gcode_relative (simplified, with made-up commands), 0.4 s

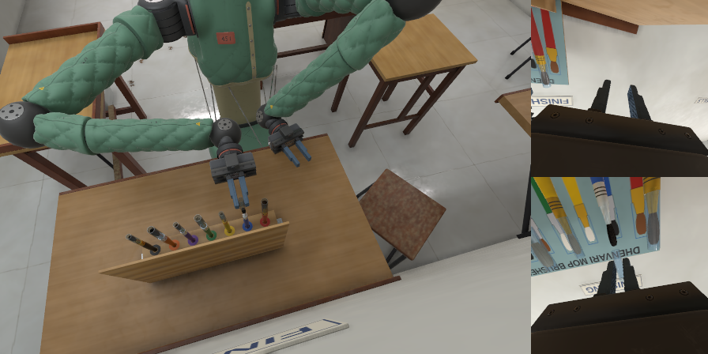R 802 -125 238, 100 0 0, 0 100 0, 13. L 668 88 130, 96 26 4, -26 96 1, 32. Base. Camera 1032 -122 807, -44 11 -89, 25 97 0

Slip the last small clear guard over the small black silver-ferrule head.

T1 G91 G1 X-0.2 Y0.6 Z-18.0 A0.0 B0.0 C0.0 S11.2
